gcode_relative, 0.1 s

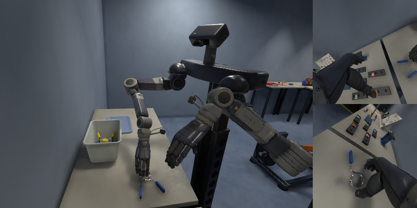R 407 39 65, 0 0 -100, 43 90 0, 80, tips 15 -1 124, 21 94 125, 4 94 125, -12 94 122, -28 95 107. L 397 299 322, 0 0 -100, -100 -1 0, 96, tips 15 12 123, 21 -106 124, 4 -106 125, -13 -107 122, -28 -104 102. Base. Camera 723 662 685, -47 -81 -35, -88 48 6

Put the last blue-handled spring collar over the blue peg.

T1 G91 G1 X0.5 Y-0.3 Z0.7 A0.0 B0.0 C3.8 S79.9
